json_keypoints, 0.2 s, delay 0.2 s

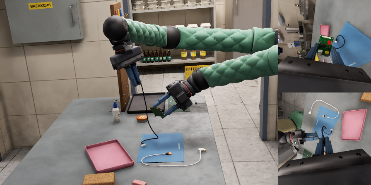R 844 -470 271, -17 21 -96, 94 -26 -22, 7. L 743 -458 131, 77 -43 -47, -36 33 -87, 44. Camera 1669 407 618, -66 -69 -31, -70 71 -8
{"right": {"points": [864.6, -495.1, 386.3, 831.3, -466.9, 273.7, 856.4, -473.8, 267.8]}, "left": {"points": [650.6, -406.7, 187.6, 731.8, -447.2, 102.9, 754.4, -468.2, 158.6]}}

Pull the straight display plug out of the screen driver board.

{"right": {"points": [840.3, -532.5, 482.9, 835.5, -521.7, 363.0, 853.9, -529.4, 363.3]}, "left": {"points": [664.2, -406.2, 187.0, 739.9, -450.3, 101.2, 763.5, -463.2, 143.4]}}
